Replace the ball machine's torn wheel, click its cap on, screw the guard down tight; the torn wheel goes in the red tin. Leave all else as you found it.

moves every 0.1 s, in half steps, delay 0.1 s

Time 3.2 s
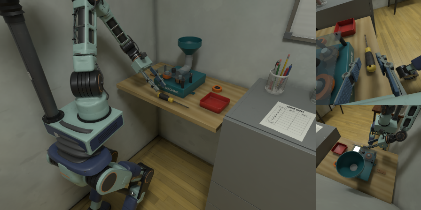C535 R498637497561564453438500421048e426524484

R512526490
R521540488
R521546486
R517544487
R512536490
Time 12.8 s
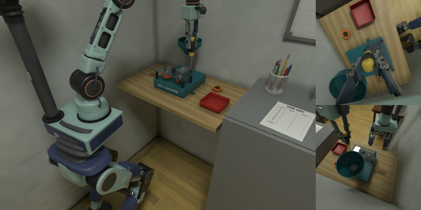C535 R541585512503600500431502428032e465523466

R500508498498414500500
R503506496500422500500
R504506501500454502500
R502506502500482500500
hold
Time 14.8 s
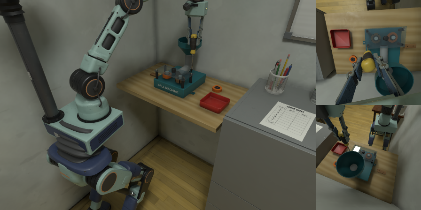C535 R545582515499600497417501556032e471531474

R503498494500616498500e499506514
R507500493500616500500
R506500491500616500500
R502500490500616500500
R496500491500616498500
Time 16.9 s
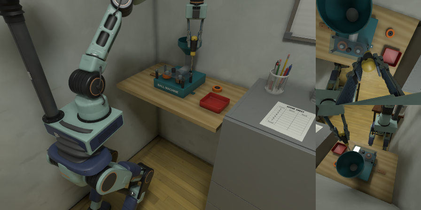C535 R544584511500600500599500485032e463531482

R503506505500408502500
R503506505500388502500
R504508503502384502500
R501508504502382502500
R499508506500382502500
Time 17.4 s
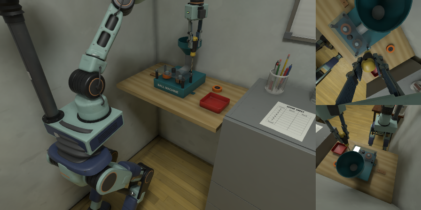C535 R544585512501600500581500559032e465530479

R499508506500382502500
R497508506500384502500
R499508506499382504500
R495508503500382502500e504496491
R496508499502382502500e500492488
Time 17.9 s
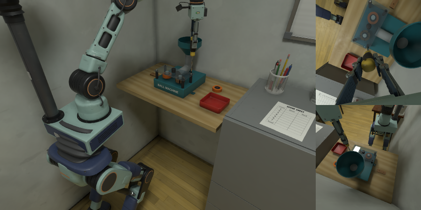C535 R544585513501600499486501599032e466529475

R494508497502382502500
R496508499500382502500
R496508501498384502500
R496508499498384502500
R497508495500382502500
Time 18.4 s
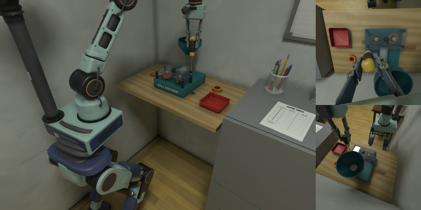C535 R543585513501600500406501534032e466526471

R501508496499382504500
R498508498498382502500
R498508498498382502500
R501508494500382502500
R503508494500382502500
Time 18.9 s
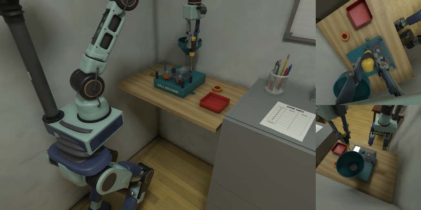C535 R542584512501600500426501432032e468525466

R503506494500388502500
R501494496500430500500
R502484498500482502500
R500482502500544500500
R499492504500590500500
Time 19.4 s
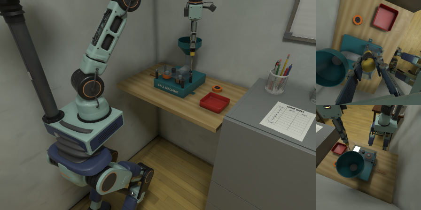C535 R543583511500600500489500401032e470525463

R499498504500612500500e488502520
R499500504500616500500
R499500508498616500500
R501500506498616500500
R501500504500616500500
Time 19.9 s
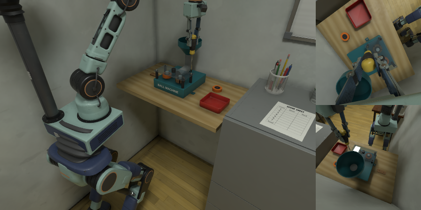C535 R543582512500600500412500452032e468526468

R502498502500616498500
R502498502500616498500
R506500501500616500500
R506500499500618500500
R504500501500616500500
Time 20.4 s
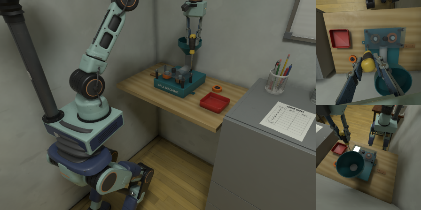C535 R543582513500600499417500556032e468528472

R502498500500616498500
R503500496500616498500
R505500497500616500500
R505500497500616500500e497510518
R503500496500618500500
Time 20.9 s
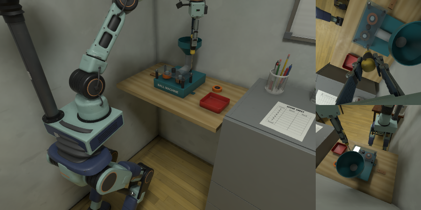C535 R544582513500600500510500599032e467529475

R501500494500616500500
R499500494500614498500
R497500493500618498500
R497496495500618500500
R499498496500608500500
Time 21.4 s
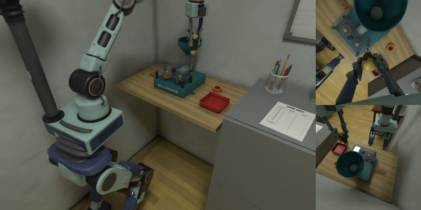C535 R544582512500600501593500536032e465530479

R498500498500568500500
R498500500
hold
R500500500500500500500
hold
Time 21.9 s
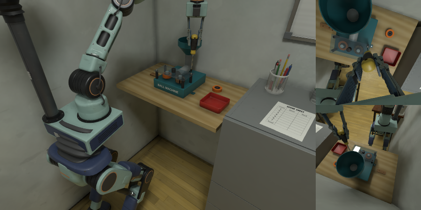C535 R544582511500600501599500486032e464531480

R500500500
R500506502498500500500
R500512502
R500516502e498506510
R500516500500492500500
R502512500500452500500
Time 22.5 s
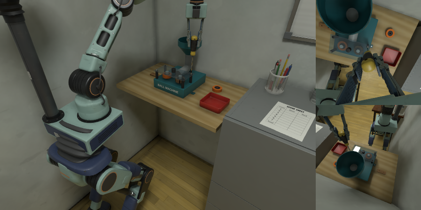C535 R544584512500600500599500485032e463531481

R504508503500410502500
R505508505500388502500
R503508505500382502500
R499508506500382500500
R499508506500382500500
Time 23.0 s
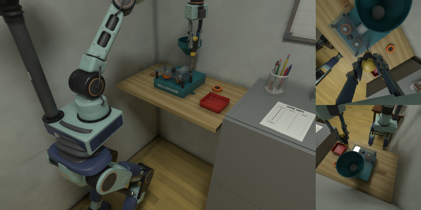C535 R544584512500600500581500559032e465530479

R501508506500384502500
R499508506500382502500
R500508502502382502500e502494488
R498508502502382502500
R497508504500382502500
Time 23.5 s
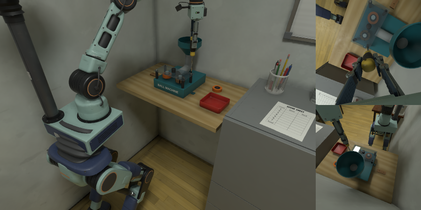C535 R544584513501600500486500599032e466528475

R497508504500380502500
R495508503500384502500
R496508499502382502500
R496508499502380502500
R496508497502382502500
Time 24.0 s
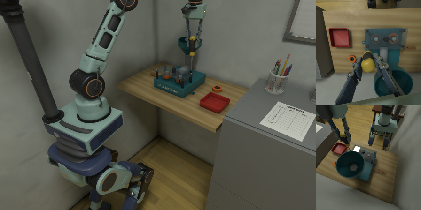C535 R543584513501600500406501534032e467527471

R496508499500384502500
R498508498500382502500
R502508498499382504500
R503508494501382504500
R501508494502384502500
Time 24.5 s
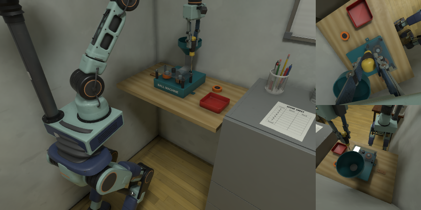C535 R542584513500600500427500432032e469526466

R498506498500390500500
R502496500500430502500
R502484500500480502500
R498482500502542500500
R495490503500592498500
